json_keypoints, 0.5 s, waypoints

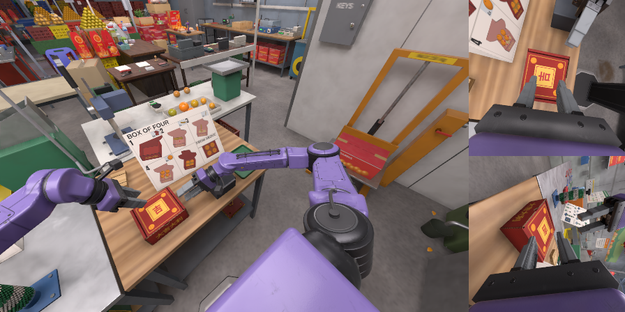R 482 -90 934, 15 92 -37, 6 37 93, 40. L 524 45 994, 4 -47 -88, -99 -11 1, 40. Base. Head -38 46. Camera 113 -50 1481, 54 -43 -72, -62 -79 0
{"right": {"points": [464.3, -199.6, 978.2, 480.4, -100.7, 905.7, 484.0, -78.6, 961.3]}, "left": {"points": [518.2, 101.3, 1100.2, 493.4, 41.7, 994.6, 553.6, 48.2, 994.2]}, "base": [0.0, 0.0, 0.000], "head": [-0.666, 0.806]}

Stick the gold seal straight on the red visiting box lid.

{"done": true}
